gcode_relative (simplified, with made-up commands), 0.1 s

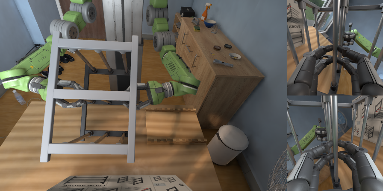R 570 -105 250, 20 97 -16, 75 -26 -61, 6, tips 18 -10 146, 18 12 146, -18 12 147, -18 -10 146. L 570 53 250, 20 -97 -16, -75 -26 61, 6, tips 18 11 145, 18 -11 146, -18 -12 146, -18 11 146. Base. Camera 964 91 666, -71 6 -70, 2 100 6

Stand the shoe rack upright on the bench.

T1 G91 G1 X0.5 Y0.4 Z1.3 A0.0 B4.0 C0.0 S0.0
T2 G91 G1 X-0.1 Y0.4 Z0.8 A-0.1 B4.0 C0.0 S0.0
